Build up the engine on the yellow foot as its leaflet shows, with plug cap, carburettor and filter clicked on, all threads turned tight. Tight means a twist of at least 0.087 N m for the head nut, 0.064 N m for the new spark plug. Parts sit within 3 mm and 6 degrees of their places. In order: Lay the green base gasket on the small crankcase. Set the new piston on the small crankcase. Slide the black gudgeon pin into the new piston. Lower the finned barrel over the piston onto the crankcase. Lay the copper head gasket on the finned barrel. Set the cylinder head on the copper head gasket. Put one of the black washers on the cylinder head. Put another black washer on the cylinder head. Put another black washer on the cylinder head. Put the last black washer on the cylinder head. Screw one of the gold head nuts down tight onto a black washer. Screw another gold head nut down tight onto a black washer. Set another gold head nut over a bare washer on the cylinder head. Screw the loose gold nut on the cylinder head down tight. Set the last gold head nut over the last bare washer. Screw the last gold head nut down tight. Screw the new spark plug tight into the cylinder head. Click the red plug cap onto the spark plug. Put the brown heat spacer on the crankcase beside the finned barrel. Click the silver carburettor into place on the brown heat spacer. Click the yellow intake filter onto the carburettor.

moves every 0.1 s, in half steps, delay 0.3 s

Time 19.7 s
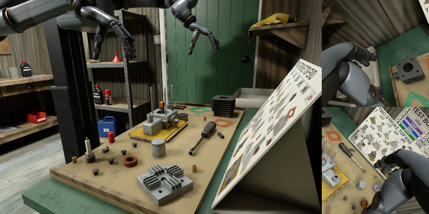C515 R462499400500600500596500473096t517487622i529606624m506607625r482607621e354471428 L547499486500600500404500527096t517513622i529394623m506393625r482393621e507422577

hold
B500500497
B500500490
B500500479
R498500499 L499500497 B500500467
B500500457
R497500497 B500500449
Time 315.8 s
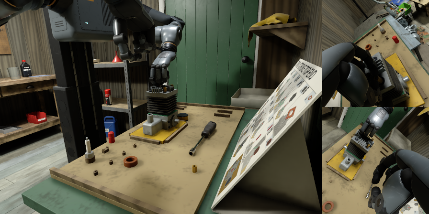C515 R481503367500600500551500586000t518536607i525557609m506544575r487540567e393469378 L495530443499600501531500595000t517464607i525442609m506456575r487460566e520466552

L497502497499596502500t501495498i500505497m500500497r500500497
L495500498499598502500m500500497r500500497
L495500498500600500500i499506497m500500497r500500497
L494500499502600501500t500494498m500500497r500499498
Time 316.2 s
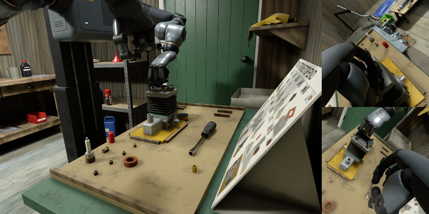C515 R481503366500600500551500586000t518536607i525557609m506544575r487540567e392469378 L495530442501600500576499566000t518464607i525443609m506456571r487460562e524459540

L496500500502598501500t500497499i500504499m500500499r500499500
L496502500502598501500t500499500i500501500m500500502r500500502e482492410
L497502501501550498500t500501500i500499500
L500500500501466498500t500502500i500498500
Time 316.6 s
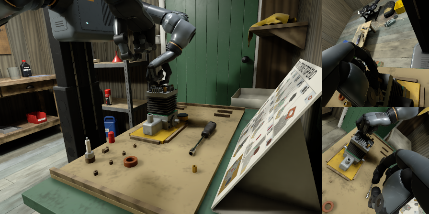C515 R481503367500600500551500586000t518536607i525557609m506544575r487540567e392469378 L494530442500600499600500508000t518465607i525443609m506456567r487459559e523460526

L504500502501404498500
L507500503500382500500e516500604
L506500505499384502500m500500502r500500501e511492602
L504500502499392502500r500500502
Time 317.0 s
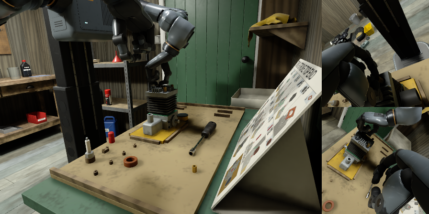C515 R481503366500600500551500586000t518536607i525557609m506544575r487540567e392469378 L493530442501600500598499480000t518466607i525442609m506456569r487459561e522459519

L500500500500398500500i500500499
L500498500498404499500
L499498502497406501500i500499500
L500500504497404501500m500500502r500500501e458576558
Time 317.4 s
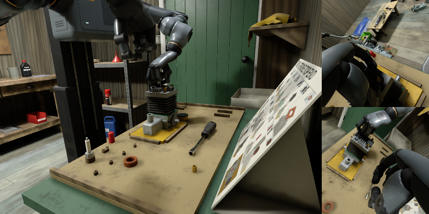C515 R482503367500600500551500586000t518536607i525557609m506544575r487540567e393469378 L495530443500600501580499560002t517467607i525441609m506456571r487459562e524458539

L500500504498398499500r500500502
L498500504499390497500t500496500i500504500m500500503r500500504
L499500502499384497500t500495500
L499502502499378497500i500505500m500500502
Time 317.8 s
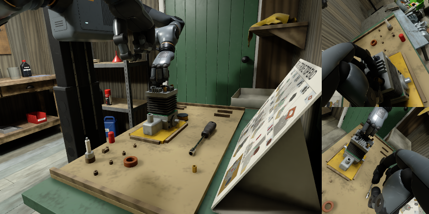C515 R481503367500600500551500586000t518536607i525557609m506544575r487540567e392469378 L495530443499600501523499597002t517467607i525440609m506456571r487459563e520466552

L499502502500378496500t500500499i500501499e428592436
L498502504500396496500t502497498i500503498m500500499r500500498
L499502502501442498500m500500497r500500497
Lr500500497
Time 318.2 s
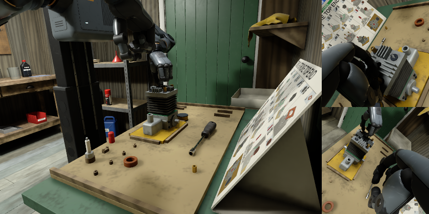C515 R481503367500600500551500586000t518536607i525557609m506544575r487540567e392469378 L495530444498600500443499582000t517465608i525443609m506456574r487459567e505488552

Lt501496499m500500497r500500497
L500500500501500498500i500504498m500500497r500500497
L500502500501508498500t502495498m500500497
L502502501501526498500t502494498i500506497
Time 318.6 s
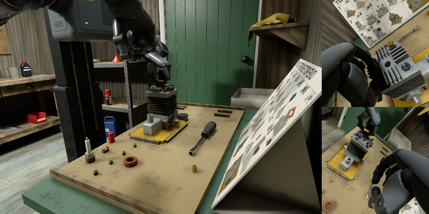C515 R481503366500600500551500586000t518536607i525557609m506544575r487540567e392469378 L495530444499600499411500546000t517465607i525443608m506456572r487459564e497497543

L503502499500542500500
L503502499500548500500t501493497i499507496e534466536
L503504499500550500500m500500501
L503504499500550500500t501492497
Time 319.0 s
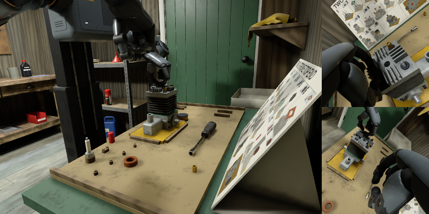C515 R481503367500600500551500586000t518536607i525557609m506544575r487540567e392469378 L495530444500600500415500553000t517464607i525443609m506456569r487459561e498496544

L503502499500550500500
L501502498500550500500t501491496i499508495
L501504498500550500500
L501504498500550500500t501489496i499510495m500500499e532454512
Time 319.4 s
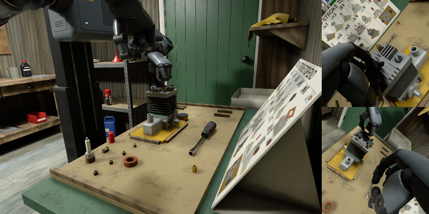C515 R481503367500600500551500586000t518536607i525557609m506544575r487540567e392469378 L495530444501600499443501582000t518464607i525443608m506456570r487459561e506487553

L503504499500548500500
L503504497501548503500t501488495i499511494
L501504498501550503500
L501504498500550500500t501487494i499512492m500500499r500499499
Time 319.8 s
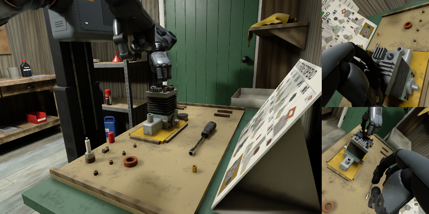C515 R481503367500600500551500586000t518536607i525557609m506544575r487540567e392469378 L495530443501600499472501596000t518465607i525443609m506456570r487459561e511480555

L501504498500550500500
L499504497500550500500t502486493i499513491
L499504497500550500500
L499504497500550500500
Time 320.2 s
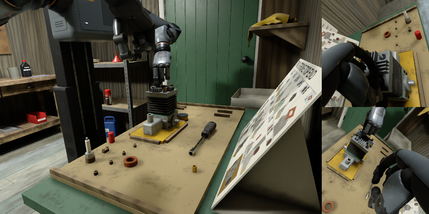C515 R481503367500600500551500586000t518536607i525557609m506544575r487540567e392469378 L495530443501600499508501600000t518464607i525443609m506456569r487459561e517470555

L499504497502550501500t502485493i499514491m500500499r500500499
L499504497502550501500
L499504497502550501500t502484492i499515490
L498504499500550500500
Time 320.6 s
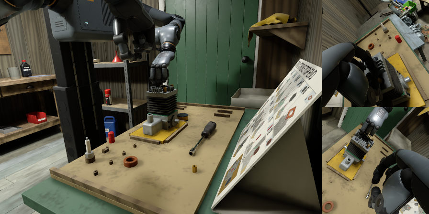C515 R481503367500600500551500586000t518536607i525557609m506544575r487540567e392469378 L495530443501600499547501588000t518464607i525443609m506456568r487458560e524458547

L496504498500550500500t502483491i499516489m500499499r500500499
L496504498500550500500
L496504498502546501500t502481490i499517488
L496504498502534501500
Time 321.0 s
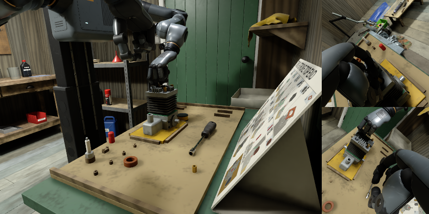C515 R481503367500600500551500586000t518536607i525557609m506544575r487540567e392469378 L495530442501600499573500569000t518464607i525443609m506456567r487458560e525455542

L498504499500524500500i499518487m500500499r500499499e499500478
L498504499500520500500t502480489i499519487
L497504501500518500500
L500500500500496500500t502479488i498520485m500500499
